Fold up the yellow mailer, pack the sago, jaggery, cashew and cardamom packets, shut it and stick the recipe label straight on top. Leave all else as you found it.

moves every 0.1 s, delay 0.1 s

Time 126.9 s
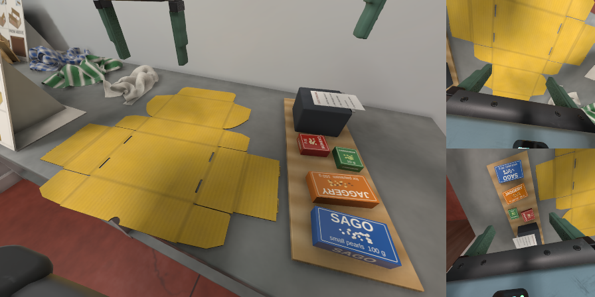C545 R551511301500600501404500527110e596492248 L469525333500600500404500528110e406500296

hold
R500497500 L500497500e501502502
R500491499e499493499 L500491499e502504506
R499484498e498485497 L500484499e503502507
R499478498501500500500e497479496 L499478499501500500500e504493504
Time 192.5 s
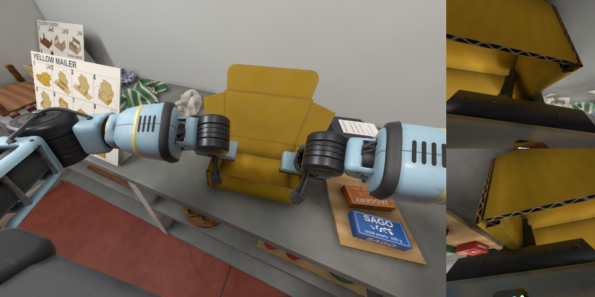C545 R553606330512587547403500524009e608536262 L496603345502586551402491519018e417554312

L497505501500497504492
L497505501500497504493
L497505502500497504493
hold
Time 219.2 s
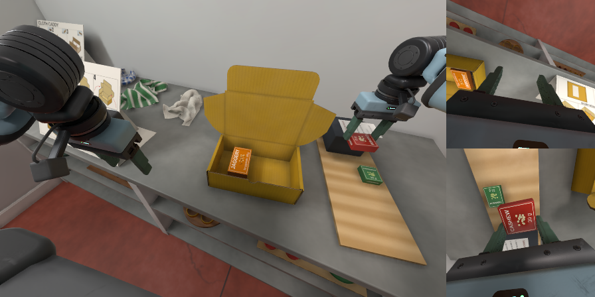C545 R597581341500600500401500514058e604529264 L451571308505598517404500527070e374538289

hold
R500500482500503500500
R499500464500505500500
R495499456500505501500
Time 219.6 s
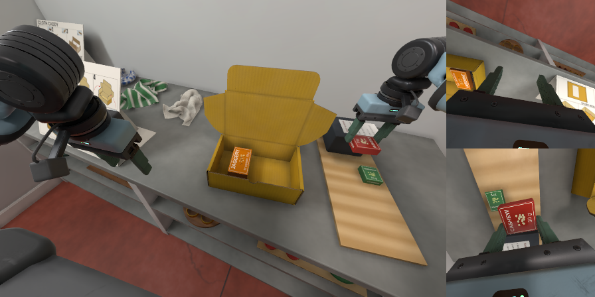C545 R597581336501600500402501517058e607529261 L451571307505599517404500528070e374538288

R482499456499505501500
R466499462499505501500e516494481
R453500477e500492498
R446500492
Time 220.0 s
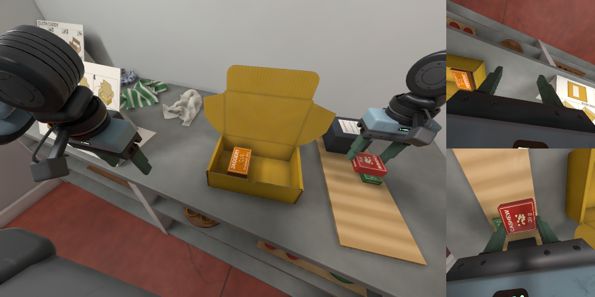C545 R587581319500600501403500524058e619527249 L450571307505599517404500528070e374538288

R442501504
R442501512
R445502517e464498531
R446503519500500500500e459497531
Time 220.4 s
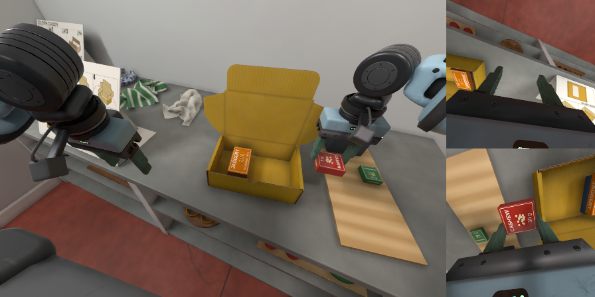C545 R562581322500600500403500524058e610525258 L450571307505598517404500527070e374538288

R447506520e458501528
R452515518e461507524
R464531514
R477542510
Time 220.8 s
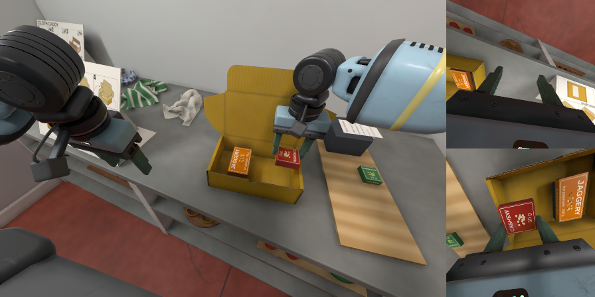C545 R541586330500600500403500524058e593527270 L451571308505598517404500527070e374538289

R491545504
R498538501
R501530500e499514502
R501520500e499507501
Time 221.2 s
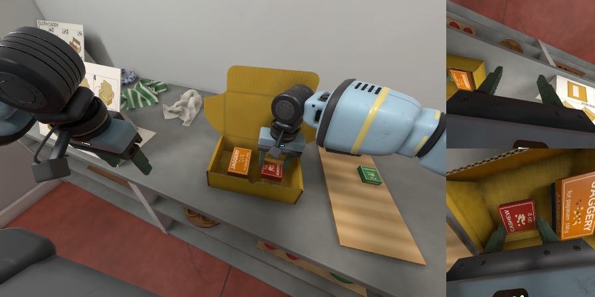C545 R536604331500600500403500524058e587537274 L451572308505598517404500528070e374538288

R500509500
hold
hold
R500502499500500500518
hold
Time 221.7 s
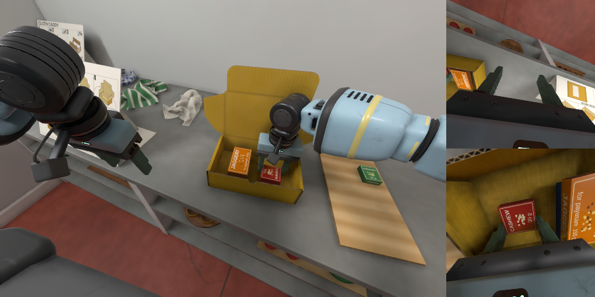C545 R537607332500600500403500524058e587538274 L451571308505598517404500527070e374538289

hold
hold
R500490500
R500468500
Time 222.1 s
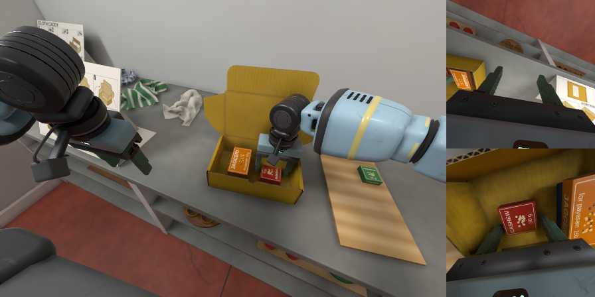C545 R537608331500600500403500524076e587538274 L451572308505598517404500527070e374538288

R503450499
R511446496e510472493
R523455491e519474487
R538471486e531483481
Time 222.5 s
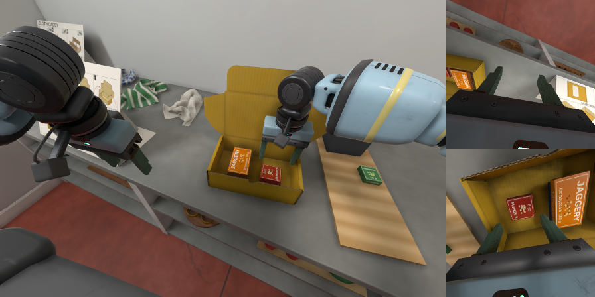C545 R539590331500600500403500524076e590530272 L451572308505598517404500527070e374538288

R549486482e540493475
R554494480e542497471
R554497480e539500470
R554499481e536502469
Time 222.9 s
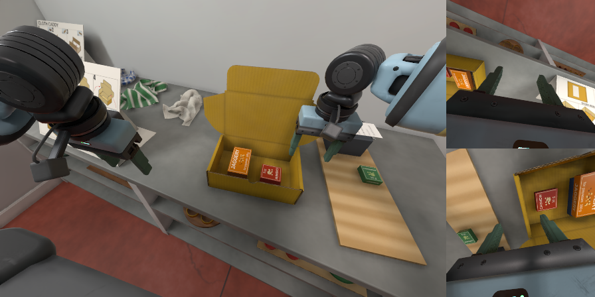C545 R558581324500600501403500524076e605525262 L450571307505598517404500528070e374538288

R555499485e531502470
R556499493e524504475
R556500502e516506483
R556501511e508505492
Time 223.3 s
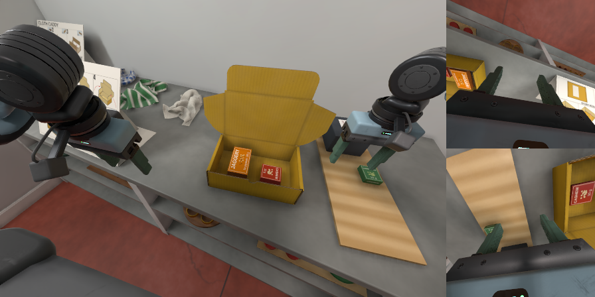C545 R582581318500600500403500524076e618526249 L450571308505598517404500527070e374538288

R555503517500500500497e502506500
R554503521e497505505
R545504519
R524502511
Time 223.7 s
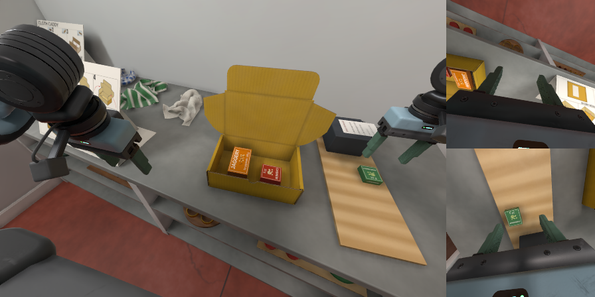C545 R605582324499600500403499524073e620528248 L451571308505598517404500527070e374538288

hold
R499499501
hold
hold
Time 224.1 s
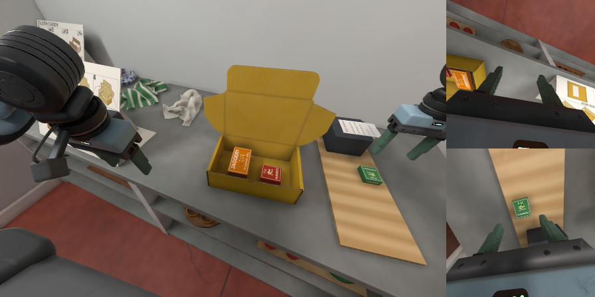C545 R612582327500600500403500524073e619529249 L451571308505598517404500528070e374538288

hold
R500521497500500500494
R500541494
R500546494
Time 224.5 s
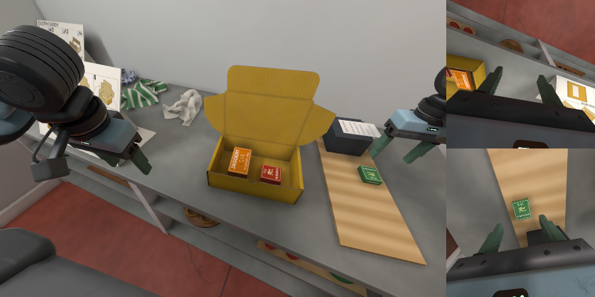C545 R612588326500600500403500524067e620531249 L451571308505598517404500527070e374538289

R500538498e502514499
R500530499e500509501
R500522500
R500513500
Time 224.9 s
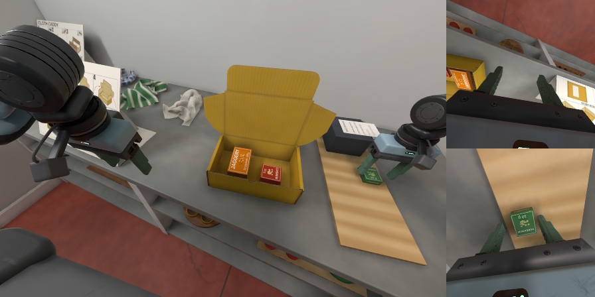C545 R611603325500600500403500524067e621537248 L451571307505598517404500527070e374538288

hold
hold
R500500500500500500466
R500500500
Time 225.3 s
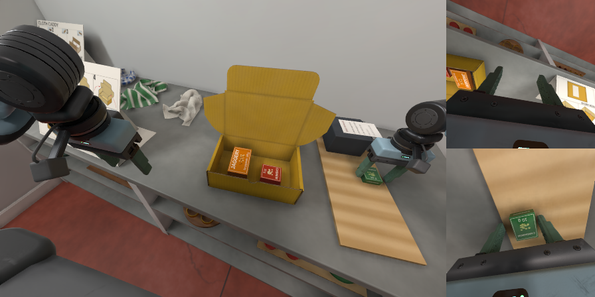C545 R611606325500600500403500524067e621539249 L451571308505598517404500527070e374538288

hold
hold
R500496500
R500476500
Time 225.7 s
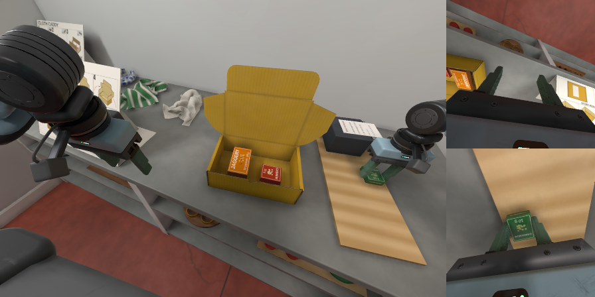C545 R611606325500600500403500524043e621539249 L451571307505598517404500527070e374538288

R500455500
R500444500
R499448499e497476499
R500468500
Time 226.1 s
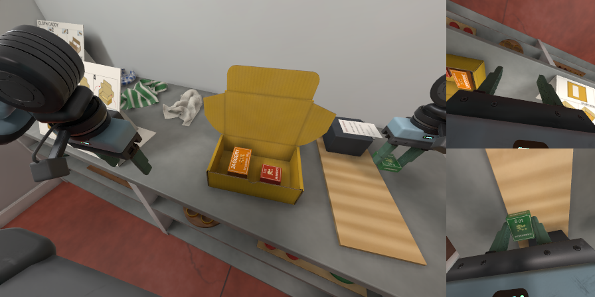C545 R611587325500600501403500524043e621533248 L451571308505598517404500528070e374538289

R500489500
hold
hold
R475499493
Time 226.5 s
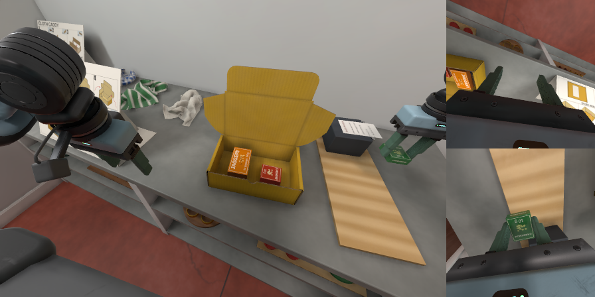C545 R611582325500600500403500524043e620529248 L451572308505599517404500528070e374538288

R450499485
R440499482e499493500
R440499484
R440500491
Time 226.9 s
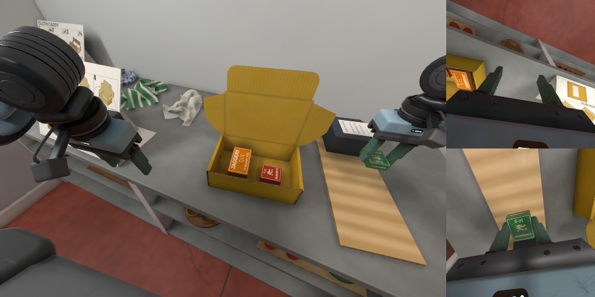C545 R592581319501600501403501524043e621527247 L450571307505599517404500527070e374538288

R439501499
R438502508e471496530
R440502514e466495531
R441502517e461497532
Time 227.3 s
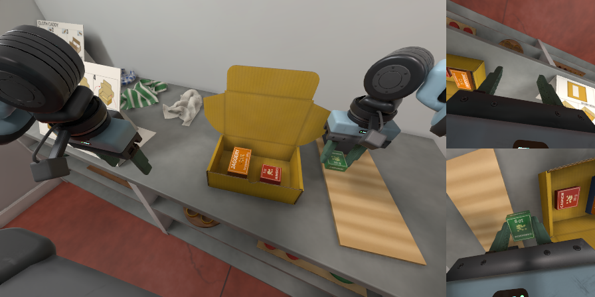C545 R569581319500600500403500524043e613526255 L450571308505598517404500527070e374538289

R443504517e459500530
R445512517e457505529
R451522515500500500500e461511524
R470534509e476518515
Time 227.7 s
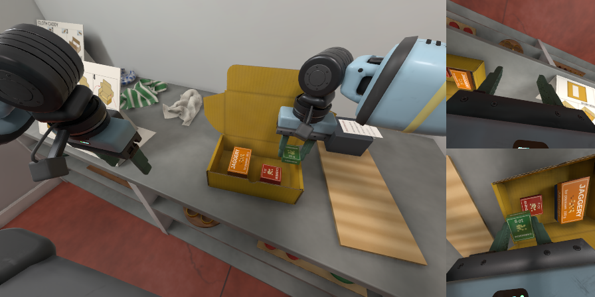C545 R541585327500600500403500524043e595525268 L450571307504598517404500527070e374538288

R488540504e491520507
R500536501
R501527500
R500514499
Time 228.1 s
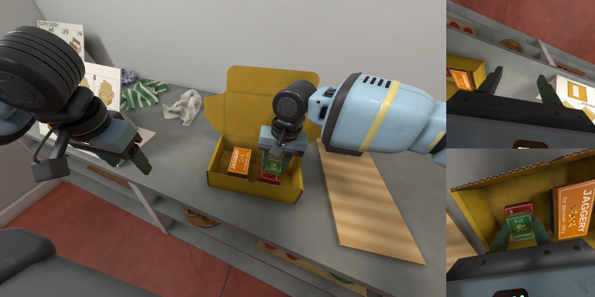C545 R536599329500600500403500524043e588534273 L451571308505598517404500528070e374538288

hold
hold
hold
R500501500500500500517
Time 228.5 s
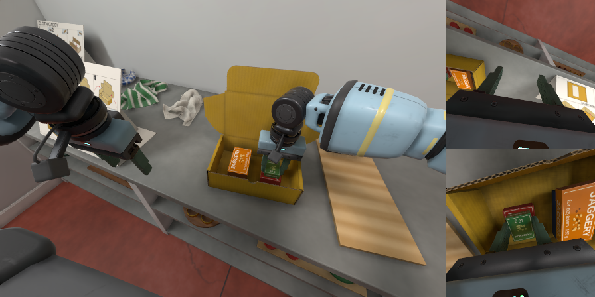C545 R536602328500600500403500524043e589535273 L451572308505598517404500528070e374538288

hold
hold
hold
R501485500
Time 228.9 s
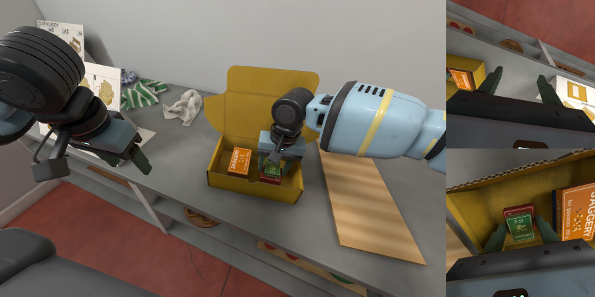C545 R536603328500600500403500524060e589536273 L451572308505598517404500527070e374538288

R501459499
R506448489e511470491 Le499500500
R516457471
R525475456
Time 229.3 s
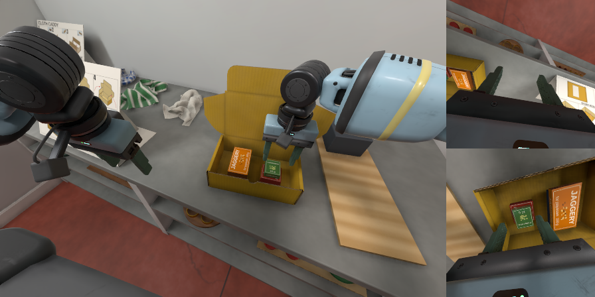C545 R538587325500600501403500524060e591528271 L451572308505598517404500527070e374538288

R530489448
R532497444e546495463
R532499443e545496458
R531499443e541499456
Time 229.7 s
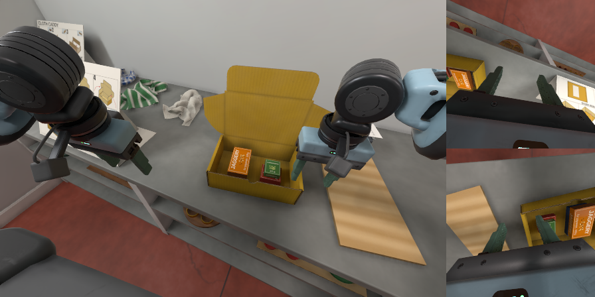C545 R551582303500600501403500524060e610523257 L451572308505598517404500528070e374538288

R531500443498500500500e538503454
R534497445499500500503e536503448
R538493449502500499500
R544485460507502498508
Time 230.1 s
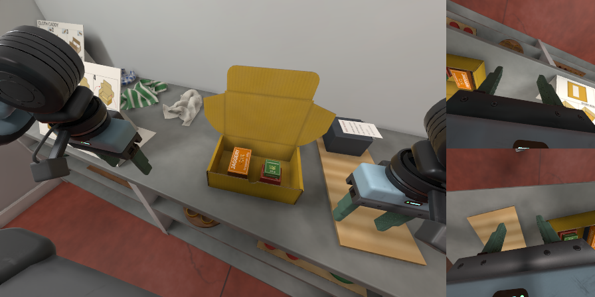C545 R565580279500600502403500524063e626523237 L451571308505598517404500528070e374538288

R549475475512503497500
R540476488511503497500
R521488495
R506498500501500499500
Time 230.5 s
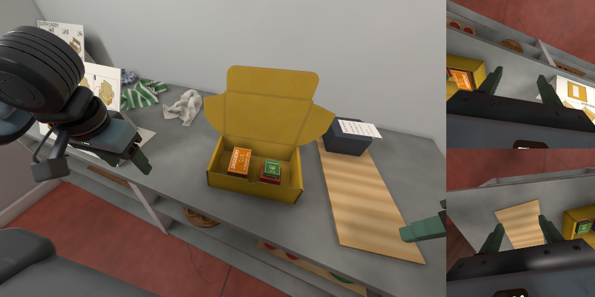C545 R582572270504599517404499528070e636527211 L450571308505598517404500528070e373538289

R500500501500500499500
R500500500
hold
R500497509502493501497 L504496507501507499497
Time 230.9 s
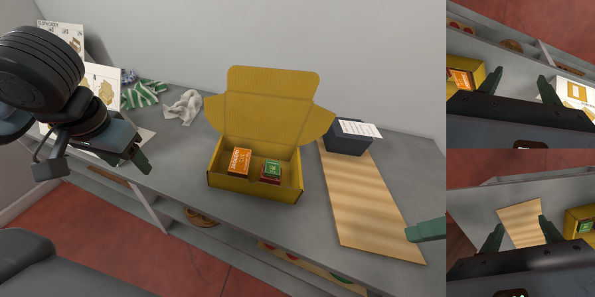C545 R583571270505598517404500528070e637527209 L451571308505598517404500527070e374538288

R499491525506480504500 L510490519502520497500
R498487536509471505500e500499501 L515486528503529495496
R498486539511468506500 L517484531503532495500
R497485539511467506500 L517484531503532495497
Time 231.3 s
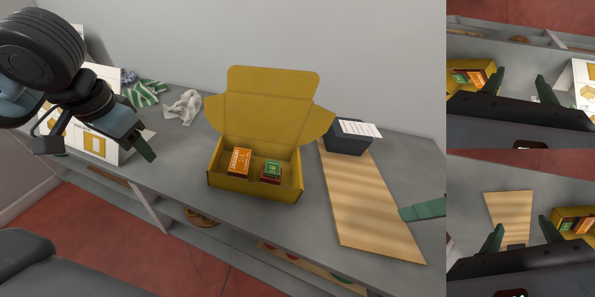C545 R582567281493597525400494496070e637527209 L455567316515597517417503556063e375538290

R497485538511468506500 L517484530503532495500
R497486537511468505491 L516484530504532495497
R498486536511468505500 L516484529504532495500
R498485536511468505496e494501523 L516484529503532495497
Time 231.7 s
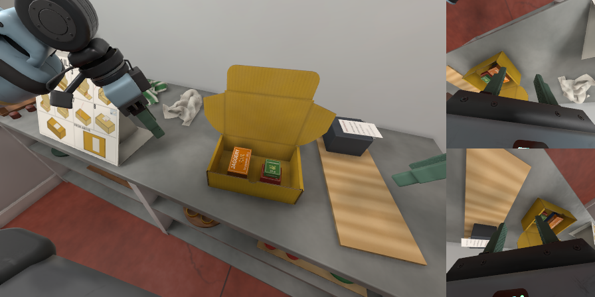C545 R581561297471591530415490449058e636528214 L463559329529595510453505588057e380539295

R497485536511468505500e492500527 L516484529503532495500
R497486534510468506500e490502530 L515485527504531495497
R497488532510467506500e487503533 L514487525504532495500
R498491533509472504496 L516491527503527496500
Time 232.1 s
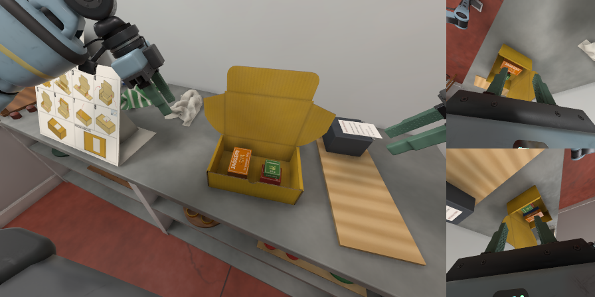C545 R580556310452584525444493417054e633529227 L469554340538593499493504600051e390539302

R497494538508479503500 L519495533502519497500
R497502545505487502500 L523501539502512498500
R496510552 L527509543
R496512547501499500500 L524512537e539494511
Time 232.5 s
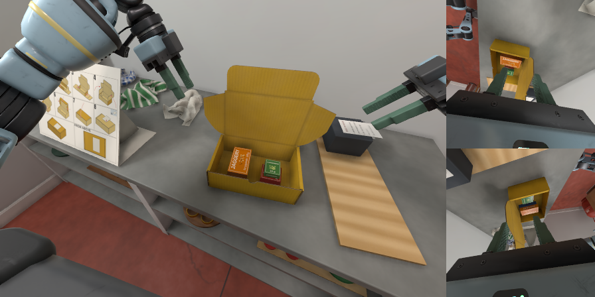C545 R578554329440579515475499403050e623530244 L478552356541590489525501597051e406537310

R498508526 L513508520e520493505
R500502507 Le504496501
hold
hold
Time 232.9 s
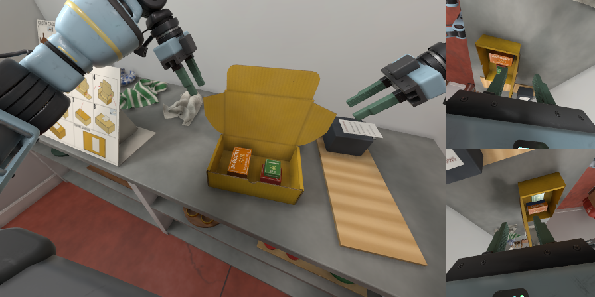C545 R577556339440578515476500403050e614531256 L484554363541591489525500597051e417534313

hold
R500500501
R500499501 L500500501
hold
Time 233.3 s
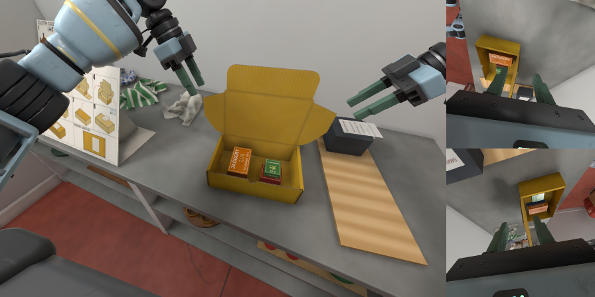C545 R577556339440579515476500403050e614531255 L483554363541591490525500597051e416534312

L500500501
hold
hold
R494509501500500500497e501501499 L505511499500500500497
R487518503 L509521497
